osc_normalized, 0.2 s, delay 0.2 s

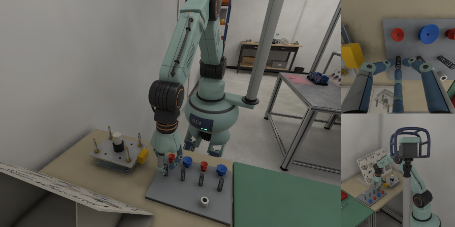R 513 67 55, 1 0 -100, 26 96 0, 21, tips 0 -18 147, 16 9 147, -16 9 147. Base. Camera 839 289 469, -74 -47 -48, -55 84 2

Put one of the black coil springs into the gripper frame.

[0.000, -0.001, -0.002, 0.000, 0.000, 0.000, 1.00, 0.000, 0.025, -0.012, -0.018, -0.011, -0.018, 0.020, -0.011, -0.015, 0.000, 0.000, 0.000]
